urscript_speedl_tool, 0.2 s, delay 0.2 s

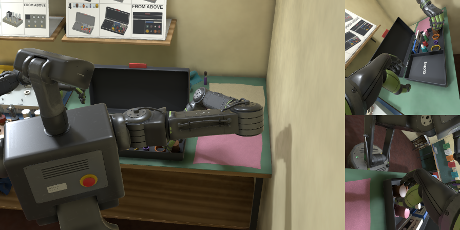R -33 1083 1154, -22 94 25, -75 0 -67, 43, tips 15 17 124, 21 76 125, 4 76 125, -12 76 122, -28 78 110. L -415 963 1263, 16 98 7, -87 17 -46, 55, tips 15 -12 124, 21 -82 125, 4 -82 126, -13 -82 122, -28 -85 109. Base. Camera 1953, -2 63 77, 100 4 0

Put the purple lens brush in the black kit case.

speedl(in_tool([-0.015, -0.007, -0.040, 0.00, 0.00, 0.00]), a=5) # right
rq_move(139) # right
set_thumb([0.000, 0.000, 0.000]) # right
set_index([0.000, 0.000, 0.000]) # right
set_middle([0.000, 0.000, 0.000]) # right
set_ring([0.000, 0.000, 0.000]) # right
set_little([0.000, 0.000, 0.000]) # right
speedl(in_tool([0.000, 0.000, 0.000, 0.00, 0.00, 0.00]), a=5) # left
rq_move(108) # left
set_thumb([0.000, 0.000, 0.000]) # left
set_index([0.000, 0.000, 0.000]) # left
set_middle([0.000, 0.000, 0.000]) # left
set_ring([0.000, 0.000, 0.000]) # left
set_little([0.000, 0.000, 0.000]) # left
set_base([0.000, 0.000, 0.00])
